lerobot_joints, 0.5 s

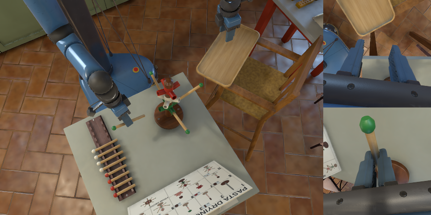R joints 22 -3 111 2 -85 -89, 471 -365 949, 38 -11 -92, -85 36 -39, 10. L joints -12 36 77 -6 -108 -120, 642 117 1053, 11 7 -99, 76 -65 3, 44. Torso joints 792. Base. Camera 764 -556 1859, -21 31 -93, 86 50 -3
{"right_j1.pos": 22.1, "right_j2.pos": -3.1, "right_j3.pos": 111.0, "right_j4.pos": 2.1, "right_j5.pos": -84.9, "right_j6.pos": -89.3, "right_grip.pos": 11, "left_j1.pos": -12.0, "left_j2.pos": 36.1, "left_j3.pos": 76.7, "left_j4.pos": -5.5, "left_j5.pos": -107.7, "left_j6.pos": -120.1, "left_grip.pos": 46, "t1.pos": 792.3, "forward.pos": 0.0, "left.pos": 0.0, "turn_left.pos": 0.0}

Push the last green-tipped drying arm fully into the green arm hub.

{"right_j1.pos": 9.6, "right_j2.pos": -2.4, "right_j3.pos": 110.5, "right_j4.pos": -7.7, "right_j5.pos": -80.5, "right_j6.pos": -80.0, "right_grip.pos": 9, "left_j1.pos": -12.0, "left_j2.pos": 36.1, "left_j3.pos": 76.8, "left_j4.pos": -5.5, "left_j5.pos": -107.7, "left_j6.pos": -120.0, "left_grip.pos": 46, "t1.pos": 792.3, "forward.pos": 0.1, "left.pos": -0.1, "turn_left.pos": 0.0}
